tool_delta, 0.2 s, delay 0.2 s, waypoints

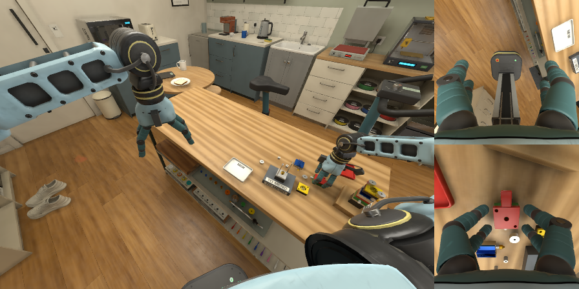R 460 576 355, 0 100 -1, -56 0 -83, 52, tips 19 -34 131, 19 34 131, -19 34 131, -19 -34 131. L -143 293 297, 0 100 0, 94 0 35, 112, tips 19 66 131, 19 -66 131, -19 -66 131, -19 66 131. Base. Camera 605, 0 71 70, 100 0 0

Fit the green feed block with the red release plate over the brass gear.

R500500514501499499501t500500500i500500500m500500500r500500500 L500500500500500500500 B500500500
